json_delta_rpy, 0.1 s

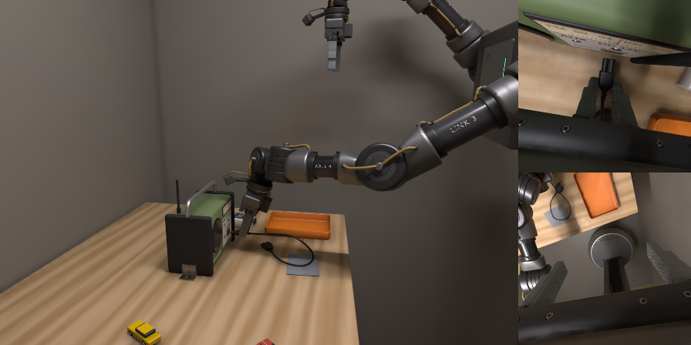R 523 -39 501, 0 0 -100, 0 -100 0, 110. L 727 163 56, 30 3 -95, 8 -100 0, 19. Camera 410 1029 444, 29 -93 -23, -95 -30 0

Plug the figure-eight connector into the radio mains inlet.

{"left": {"position": {"x": 1.9, "y": 0.3, "z": 0.1}, "grip": 0.00}}
